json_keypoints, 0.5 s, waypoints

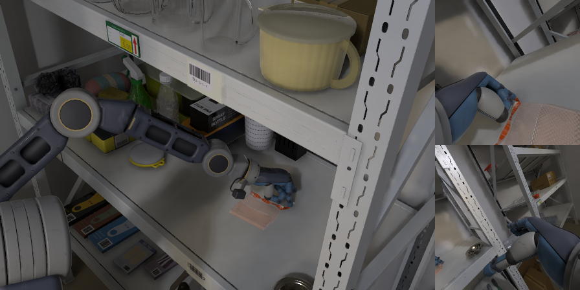R 334 -473 100, 92 34 -18, 36 -93 11, 81, tips 13 -10 103, 18 89 104, 3 90 105, -11 90 102. L 833 -253 8, 18 -43 -89, -81 45 -38, 0, tips 18 -37 68, 14 -41 105, 5 -36 63, -8 -34 56. Camera 132 -701 779, 57 57 -59, 71 -70 2
{"right": {"points": [222.9, -513.6, 121.1, 315.5, -426.2, 94.0, 351.9, -519.4, 105.0], "thumb": [12.5, -10.3, 103.3], "index": [17.8, 89.0, 104.3], "middle": [3.3, 89.6, 105.3], "ring": [-10.6, 89.9, 102.2]}, "left": {"points": [810.9, -201.9, 114.5, 824.7, -248.6, 4.4, 840.8, -257.6, 12.0], "thumb": [17.8, -36.9, 67.5], "index": [14.3, -41.0, 104.8], "middle": [4.8, -36.3, 63.0], "ring": [-8.5, -33.7, 55.7]}}

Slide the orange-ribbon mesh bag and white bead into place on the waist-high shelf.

{"right": {"points": [223.3, -513.5, 120.9, 315.9, -426.2, 93.9, 352.3, -519.3, 105.0]}, "left": {"points": [830.5, -234.7, 112.3, 836.2, -283.6, 2.4, 850.8, -294.9, 10.0], "thumb": [17.8, -37.1, 67.5], "index": [13.5, -44.7, 105.4], "middle": [4.7, -36.2, 63.1], "ring": [-8.5, -33.7, 55.6]}}
